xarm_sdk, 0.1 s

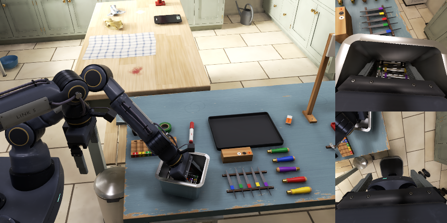R 377 -16 325, 0 0 -100, 0 -100 0, 110. L 692 132 24, 63 -14 -77, -23 -97 0, 82. Camera 652 -604 928, -6 79 -61, 100 5 -4
right.set_servo_cartesian([376.7, -16.4, 324.6, 179.9, 0.1, 0.0])
right.set_gripper_position(850)
left.set_servo_cartesian([691.8, 132.4, 23.8, -179.7, -40.0, -13.3])
left.set_gripper_position(633)

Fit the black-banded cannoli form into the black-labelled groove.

right.set_servo_cartesian([377.0, -16.6, 324.5, 180.0, 0.1, 0.0])
left.set_servo_cartesian([692.1, 135.7, 22.0, -179.7, -40.0, -13.3])
left.set_gripper_position(509)
